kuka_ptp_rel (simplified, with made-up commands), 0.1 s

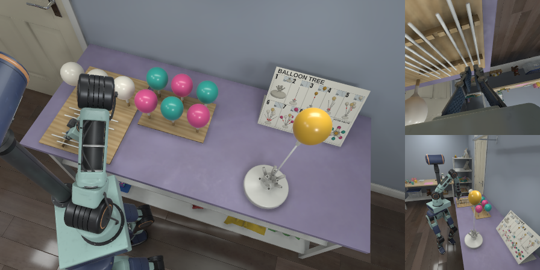R joints -58 40 27 129 99 22 15, -79 465 84, -55 38 -74, -57 -82 -1, 10. Torso joints 377. Base. Camera 244 -297 1225, 19 45 -87, 95 -31 5

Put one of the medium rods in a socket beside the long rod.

PTP_REL {A1 -0.57, A2 1.10, A3 -0.57, A4 -0.05, A5 3.19, A6 0.10, A7 -3.16}
